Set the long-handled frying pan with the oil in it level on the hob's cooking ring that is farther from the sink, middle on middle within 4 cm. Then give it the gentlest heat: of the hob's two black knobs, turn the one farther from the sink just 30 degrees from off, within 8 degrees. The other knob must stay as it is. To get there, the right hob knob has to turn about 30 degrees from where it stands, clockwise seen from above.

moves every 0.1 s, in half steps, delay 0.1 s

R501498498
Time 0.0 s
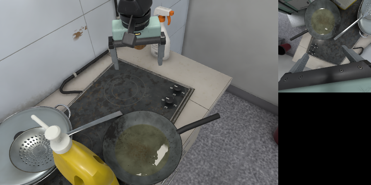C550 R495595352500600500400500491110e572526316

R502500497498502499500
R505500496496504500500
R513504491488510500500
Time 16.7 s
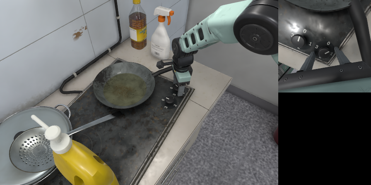C550 R536670393500600500485500599064e561553335

R499476497
R501456498
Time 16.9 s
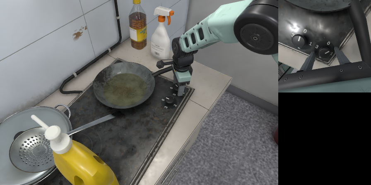C550 R536669393499600500485500599064e561553335

R501434498
R509416494
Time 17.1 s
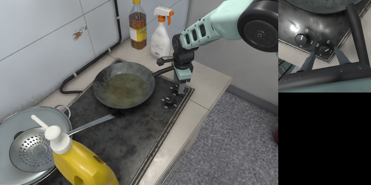C550 R536664393499600500485500599064e561550334

R519406486
R530408479
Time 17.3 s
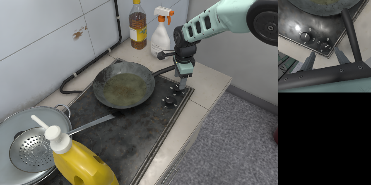C550 R537655392499600500485500599064e563545331

R536418473
R538434474
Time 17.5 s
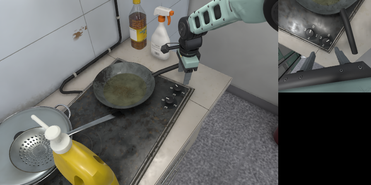C550 R540647390499600500485499599064e567538328

R530452479
R517472487
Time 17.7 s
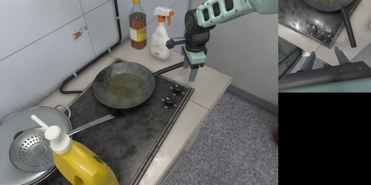C550 R544640388499600500485499599064e570532325

hold
hold
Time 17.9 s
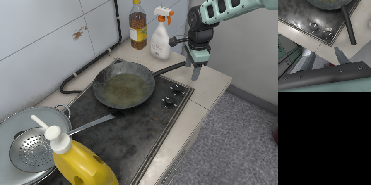C550 R545638387499600500485500599064e572529323

hold
R499498497
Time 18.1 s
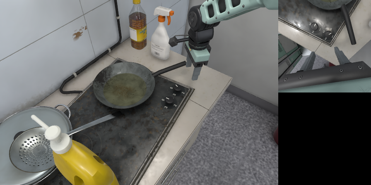C550 R545638387499600500485500599064e572529323

hold
hold
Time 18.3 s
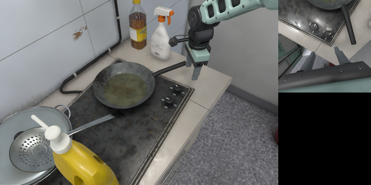C550 R545638387499600500485500599064e572529323

R501498498
hold
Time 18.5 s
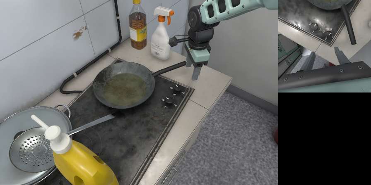C550 R545638387499600500485500599064e572529323

hold
hold
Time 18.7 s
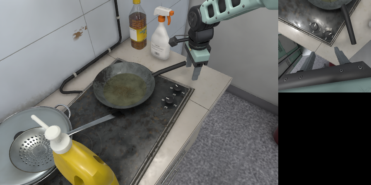C550 R545638387499600500485500599064e572529323

hold
hold
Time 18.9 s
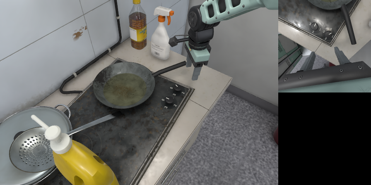C550 R545638387499600500485500599064e572529323

hold
hold
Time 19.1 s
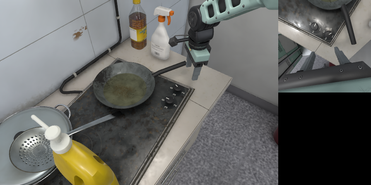C550 R545638387499600500485500599064e572529323

hold
hold
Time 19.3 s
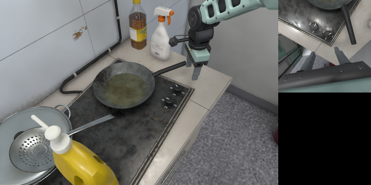C550 R545638387499600500485500599064e572529323

done
